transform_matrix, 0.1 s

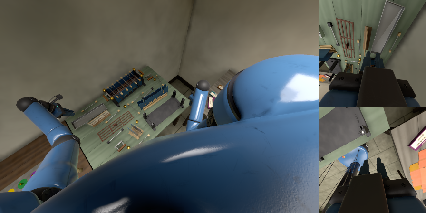R 327 -423 190, 0 1 -100, 0 -100 -1, 24. L 607 419 236, 8 -24 -97, 95 32 0, 15. Base. Camera 89 -29 934, 39 -18 -90, -42 -91 0
right matrix: 1.000 -0.001 -0.002 0.327 -0.001 -1.000 0.006 -0.423 -0.002 -0.006 -1.000 0.190; gripper: 0.024
left matrix: -0.311 0.947 0.078 0.607 0.917 0.321 -0.239 0.419 -0.251 -0.002 -0.968 0.236; gripper: 0.015
base: 0.000 0.000 0.000

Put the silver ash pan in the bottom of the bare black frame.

right matrix: 1.000 0.000 -0.001 0.326 0.000 -1.000 0.003 -0.421 -0.001 -0.003 -1.000 0.191
left matrix: -0.310 0.947 0.082 0.606 0.916 0.321 -0.242 0.421 -0.255 0.000 -0.967 0.236
base: 0.009 -0.006 -0.034
